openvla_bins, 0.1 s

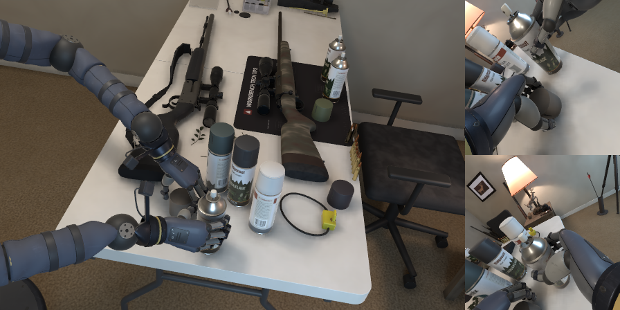R -50 137 1005, 40 -22 89, 88 38 -30, 58, tips 15 12 124, 21 84 125, 4 86 125, -12 85 121, -28 80 109. L -134 122 1127, -10 75 65, -91 -33 24, 74, tips 15 -2 124, 21 -92 126, 4 -91 126, -13 -88 121, -27 -89 109. Camera 879, 10 -75 -65

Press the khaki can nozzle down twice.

128 128 128 128 128 128 116 128 128 128 128 128 128 128 128 128 128 128 128 128 128 128 128 123 124 128 128 128 213 128 128 128 128 128 128 128 128 128 128 127 128 127 126 127
